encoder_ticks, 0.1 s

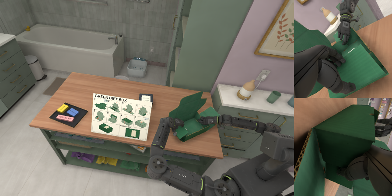R joints 66 56 -77 112 56 -27 -47, 577 -123 46, 82 4 -57, -5 100 0, 0, tips 12 36 104, 17 46 105, 6 45 105, -9 36 47, -18 35 42. L joints 93 53 -93 96 126 -50 -49, 532 128 107, 7 -22 -97, -20 95 -23, 51, tips 13 -8 105, 18 -71 105, 3 -71 105, -10 -71 102, -23 -74 92. Torso joints 610. Base. Camera 10 671 1074, 64 -32 -70, -38 -92 8
2795,2683,1173,3321,2687,1745,1515,0,12,36,104,17,46,105,6,45,105,-9,36,47,-18,35,42,3110,2651,990,3139,3482,1478,1492,51,13,-8,105,18,-71,105,3,-71,105,-10,-71,102,-23,-74,92,610,0,0,2048

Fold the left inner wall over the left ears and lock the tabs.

2793,2687,1171,3319,2688,1754,1509,0,16,68,84,16,29,97,4,29,96,-9,35,47,-18,35,42,3016,2718,1060,3175,3567,1554,1377,53,13,-6,105,18,-71,105,3,-72,105,-10,-73,102,-23,-75,92,610,0,0,2048
